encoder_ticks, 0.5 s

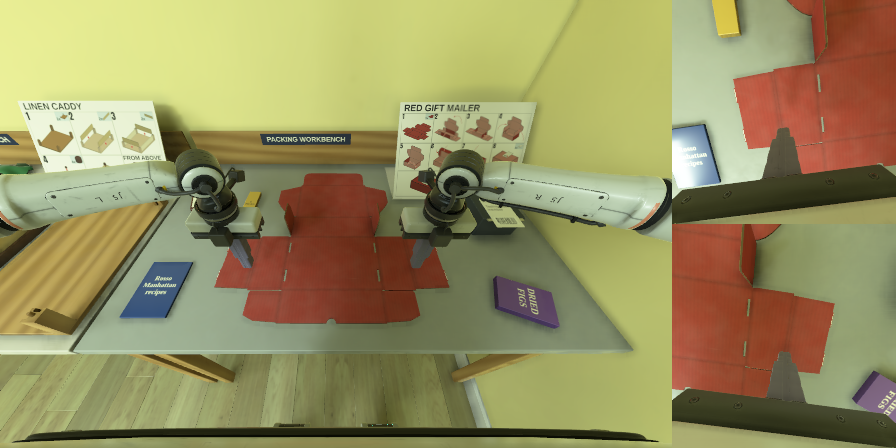R joints 84 45 -95 105 -97 82 -119, 448 -197 57, 1 0 -100, 0 -100 0, 0. L joints 86 47 -97 105 -96 81 -121, 448 216 57, 1 1 -100, 0 -100 -1, 0. Torso joints 359. Base. Head 0 48. Camera 149 0 527, 67 0 -74, 0 -100 0
3003,2559,970,3241,944,2983,692,0,3025,2587,942,3244,956,2970,666,0,359,0,0,2048,2048,2594

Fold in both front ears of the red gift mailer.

2979,2656,934,3426,890,2960,787,0,2991,2690,920,3427,895,2955,754,0,361,0,0,2048,2047,2594
